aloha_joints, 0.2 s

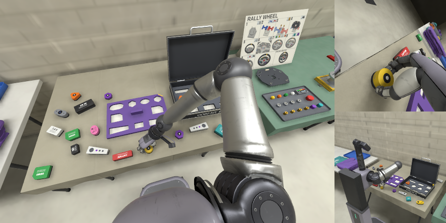R joints 106 22 34 117 -39 -6 -66, 327 27 26, 0 0 -100, -17 99 0, 36, tips 13 14 104, 20 63 105, 5 62 105, -8 34 52. Torso joints 745. Base. Head -14 57. Camera 118 -18 664, 52 -13 -84, -25 -97 0
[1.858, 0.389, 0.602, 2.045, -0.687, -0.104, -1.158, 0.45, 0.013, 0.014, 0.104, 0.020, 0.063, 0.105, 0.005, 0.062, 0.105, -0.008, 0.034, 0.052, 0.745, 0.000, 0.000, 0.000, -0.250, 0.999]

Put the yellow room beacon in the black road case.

[1.859, 0.389, 0.602, 2.045, -0.687, -0.105, -1.158, 0.27, 0.014, 0.031, 0.101, 0.019, 0.055, 0.104, 0.005, 0.052, 0.103, -0.008, 0.034, 0.049, 0.745, 0.000, 0.000, 0.000, -0.251, 0.999]
